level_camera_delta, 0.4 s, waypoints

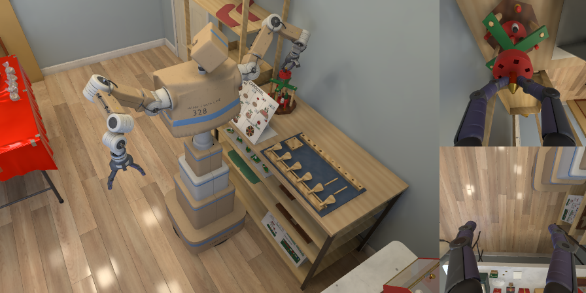R -376 1070 832, 0 100 0, 86 0 52, 126, tips 0 -74 146, 0 74 147. L 455 1125 1795, -13 94 31, -92 1 -40, 10, tips 0 14 146, 0 -13 146. Base. Camera 1417, 1 72 70, 100 -2 0

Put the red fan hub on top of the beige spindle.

R500500500500500500500i500500500 L500502499500500500490t500489496i500516493 B501500500
